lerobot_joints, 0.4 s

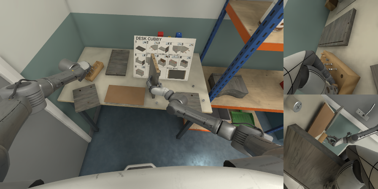R joints 18 34 -52 89 58 16 -111, 678 -128 929, 100 8 -1, -8 100 0, 11, tips 16 34 134, 25 61 135, 6 61 135, -12 61 131. L joints 53 32 -74 41 62 -17 -15, 836 349 862, 27 32 -91, -76 64 0, 0, tips 17 -40 134, 17 -59 136, 7 -47 72, -11 -44 63. Torso joints 899. Base. Head -5 56. Camera 126 -6 1586, 56 -5 -83, -9 -100 0
{"right_j1.pos": 18.5, "right_j2.pos": 33.8, "right_j3.pos": -52.4, "right_j4.pos": 89.1, "right_j5.pos": 57.6, "right_j6.pos": 15.7, "right_j7.pos": -110.8, "right_grip.pos": 11, "right_thumb_x.pos": 15.9, "right_thumb_y.pos": 34.0, "right_thumb_z.pos": 133.8, "right_index_x.pos": 24.7, "right_index_y.pos": 61.2, "right_index_z.pos": 135.4, "right_middle_x.pos": 5.9, "right_middle_y.pos": 61.2, "right_middle_z.pos": 135.1, "right_ring_x.pos": -12.1, "right_ring_y.pos": 60.9, "right_ring_z.pos": 131.2, "left_j1.pos": 53.3, "left_j2.pos": 32.4, "left_j3.pos": -74.4, "left_j4.pos": 40.9, "left_j5.pos": 61.9, "left_j6.pos": -17.4, "left_j7.pos": -14.9, "left_grip.pos": 0, "left_thumb_x.pos": 16.8, "left_thumb_y.pos": -40.3, "left_thumb_z.pos": 134.3, "left_index_x.pos": 17.4, "left_index_y.pos": -59.3, "left_index_z.pos": 135.7, "left_middle_x.pos": 7.1, "left_middle_y.pos": -47.1, "left_middle_z.pos": 72.0, "left_ring_x.pos": -11.0, "left_ring_y.pos": -44.5, "left_ring_z.pos": 63.1, "t1.pos": 899.4, "forward.pos": 0.0, "left.pos": 0.0, "turn_left.pos": 0.0, "pan.pos": -5.1, "tilt.pos": 55.9}

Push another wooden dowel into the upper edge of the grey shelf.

{"right_j1.pos": 18.5, "right_j2.pos": 33.9, "right_j3.pos": -52.5, "right_j4.pos": 89.1, "right_j5.pos": 57.6, "right_j6.pos": 15.8, "right_j7.pos": -110.7, "right_grip.pos": 1, "right_thumb_x.pos": 18.9, "right_thumb_y.pos": 89.1, "right_thumb_z.pos": 97.8, "right_index_x.pos": 18.5, "right_index_y.pos": 26.4, "right_index_z.pos": 114.5, "right_middle_x.pos": 5.4, "right_middle_y.pos": 44.6, "right_middle_z.pos": 126.2, "right_ring_x.pos": -11.8, "right_ring_y.pos": 54.0, "right_ring_z.pos": 128.2, "left_j1.pos": 53.0, "left_j2.pos": 33.9, "left_j3.pos": -73.5, "left_j4.pos": 43.9, "left_j5.pos": 58.8, "left_j6.pos": -18.9, "left_j7.pos": -12.0, "left_grip.pos": 0, "left_thumb_x.pos": 17.4, "left_thumb_y.pos": -49.8, "left_thumb_z.pos": 131.0, "left_index_x.pos": 19.4, "left_index_y.pos": -50.6, "left_index_z.pos": 132.4, "left_middle_x.pos": 7.1, "left_middle_y.pos": -48.2, "left_middle_z.pos": 67.8, "left_ring_x.pos": -11.0, "left_ring_y.pos": -47.2, "left_ring_z.pos": 60.1, "t1.pos": 899.2, "forward.pos": 0.2, "left.pos": 0.0, "turn_left.pos": 0.0, "pan.pos": -5.1, "tilt.pos": 55.9}
